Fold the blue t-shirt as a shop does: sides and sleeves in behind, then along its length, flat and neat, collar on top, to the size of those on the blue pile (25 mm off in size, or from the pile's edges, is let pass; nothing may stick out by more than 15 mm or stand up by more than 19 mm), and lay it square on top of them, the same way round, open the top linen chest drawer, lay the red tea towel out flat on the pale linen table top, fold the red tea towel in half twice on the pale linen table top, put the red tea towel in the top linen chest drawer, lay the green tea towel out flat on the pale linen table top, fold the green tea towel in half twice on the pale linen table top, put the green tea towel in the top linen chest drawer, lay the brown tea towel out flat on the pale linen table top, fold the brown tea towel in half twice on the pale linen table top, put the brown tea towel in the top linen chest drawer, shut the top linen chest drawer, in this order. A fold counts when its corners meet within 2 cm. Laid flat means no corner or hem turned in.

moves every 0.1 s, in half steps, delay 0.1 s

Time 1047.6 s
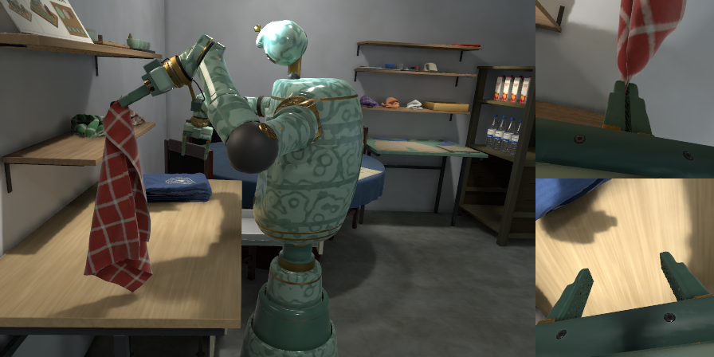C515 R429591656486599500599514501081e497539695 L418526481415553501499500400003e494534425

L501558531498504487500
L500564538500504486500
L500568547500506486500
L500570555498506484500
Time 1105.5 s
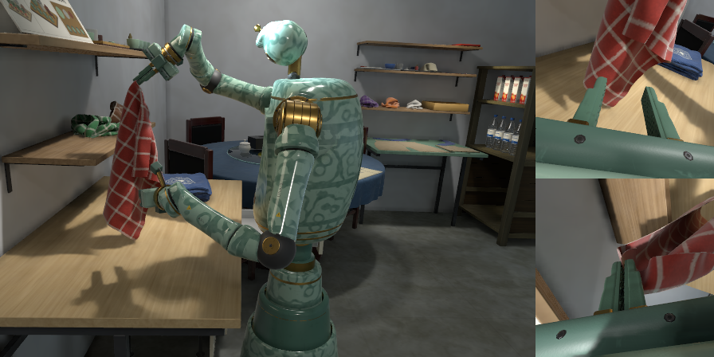C515 R394516583423564498564577502003e446513647 L416593537446520582584500555043e508597459

hold
hold
hold
hold
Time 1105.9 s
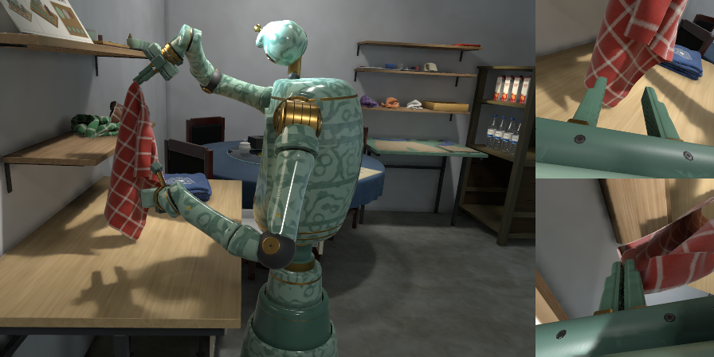C515 R394516583423564498564577502003e446513647 L416593537446520582584500555043e508597459

hold
hold
hold
hold
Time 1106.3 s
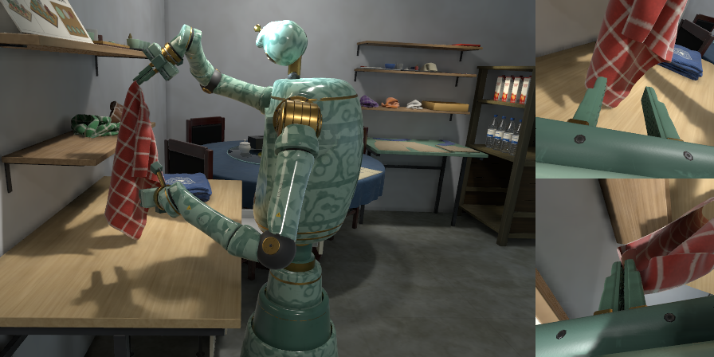C515 R394516583423564498564577502003e446513647 L416593537446520582584500555043e508597459

hold
hold
hold
hold
hold
